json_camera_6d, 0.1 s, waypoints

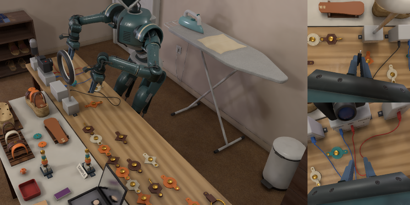R -576 -314 2221, -29 86 43, -56 -51 65, 29. L -358 -71 1858, -38 81 44, -35 -57 75, 10. Base. Camera 1211, 5 -81 -59
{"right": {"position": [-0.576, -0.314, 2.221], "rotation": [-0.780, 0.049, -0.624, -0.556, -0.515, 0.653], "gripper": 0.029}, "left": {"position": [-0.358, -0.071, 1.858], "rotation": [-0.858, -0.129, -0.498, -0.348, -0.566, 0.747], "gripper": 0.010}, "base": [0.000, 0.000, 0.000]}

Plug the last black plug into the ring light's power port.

{"right": {"position": [-0.577, -0.314, 2.220], "rotation": [-0.778, 0.044, -0.627, -0.554, -0.519, 0.651], "gripper": 0.029}, "left": {"position": [-0.375, -0.083, 1.878], "rotation": [-0.772, -0.021, -0.635, -0.531, -0.526, 0.664], "gripper": 0.000}, "base": [0.000, 0.001, 0.000]}
